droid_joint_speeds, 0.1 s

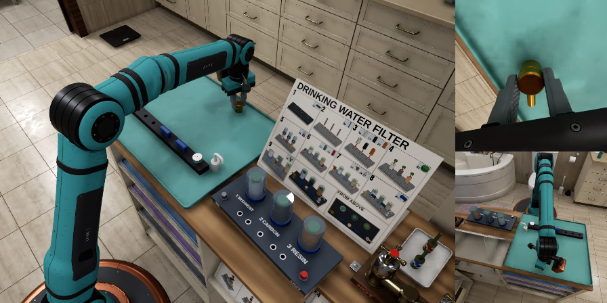R joints 4 22 84 0 74 -67, 866 -59 38, 0 0 -100, -89 46 0, 29. Camera 48 -571 844, 55 38 -74, 54 -84 -3

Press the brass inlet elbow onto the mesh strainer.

[0.13, -0.19, 0.15, 0.00, 0.05, -0.30, 1.00]
